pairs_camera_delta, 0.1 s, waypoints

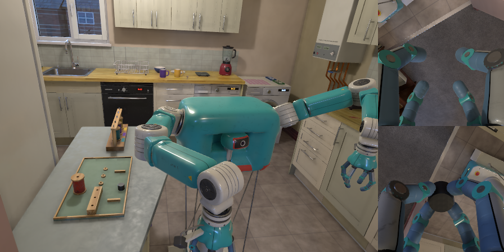R 50 305 550, -5 92 40, 20 -38 90, 23, tips 0 -18 122, 18 0 122, 0 19 122, -19 0 122. L 599 206 873, -5 92 38, 91 -11 39, 48, tips 0 31 123, 30 0 123, 0 -30 123, -30 0 123. Base. Camera 703, 5 -92 -39

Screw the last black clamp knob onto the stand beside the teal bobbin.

R: position x=-2 y=+1 z=+0 rotation rx=+0.2 ry=+0.4 rz=-0.3 grip=-15 thumb thumb_x=+0 thumb_y=+11 thumb_z=-5 index index_x=-12 index_y=-1 index_z=-5 middle middle_x=+1 middle_y=-15 middle_z=-7 ring ring_x=+14 ring_y=-1 ring_z=-6 | L: position x=-1 y=+0 z=-1 rotation rx=+0.1 ry=+0.7 rz=+0.1 grip=+1 index index_x=+0 index_y=+0 index_z=+0 middle middle_x=+0 middle_y=+0 middle_z=+0 ring ring_x=+0 ring_y=+0 ring_z=+0 | base forward=-7 left=+1 turn_left=-0.9
